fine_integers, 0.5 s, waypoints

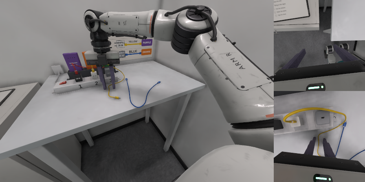R 553 -139 13, 0 0 -100, -39 -92 0, 32. L 400 280 94, 0 0 -100, 0 -100 0, 128. Base. Head -32 34. Camera 145 -47 251, 70 -44 -56, -53 -85 0
55283,-13861,1319,30802,-6175,28,3245,40031,28048,9386,31411,1,18,12800,0,0,0,-5590,5936

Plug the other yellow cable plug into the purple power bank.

54136,-13785,3564,31144,-4367,-108,3231,40030,28047,9388,31412,0,18,12800,-5,0,0,-5596,5933
